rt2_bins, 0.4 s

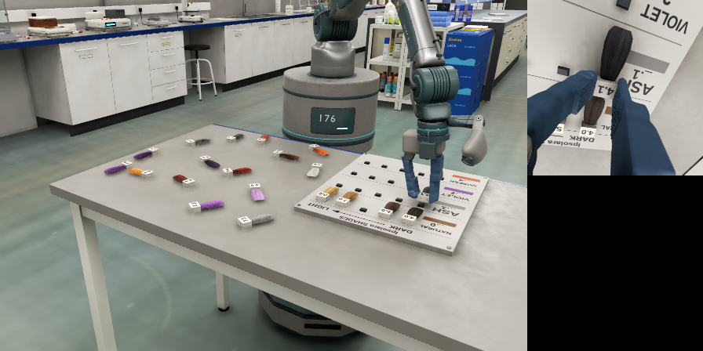R 690 176 43, 7 9 -99, 49 87 11, 25. Base. Camera 1616 -144 478, -92 -6 -39, -6 100 0

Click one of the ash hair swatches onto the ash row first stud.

0 126 124 122 127 130 128 255 128 128 128
